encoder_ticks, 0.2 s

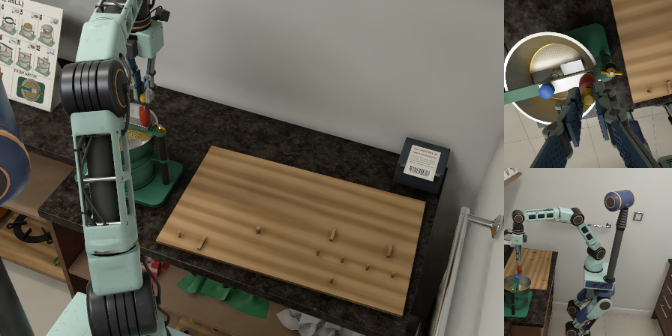R joints -35 31 -17 65 10 84 18, 540 246 1122, 0 2 -100, 3 -100 -2, 16. Torso joints 337. Base. Camera -418 -396 2013, 66 25 -71, 38 -92 2
1648,2406,1859,2788,2157,3009,2254,16,337,0,0,2048

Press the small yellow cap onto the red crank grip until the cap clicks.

1646,2404,1859,2799,2156,3000,2255,0,337,0,0,2048
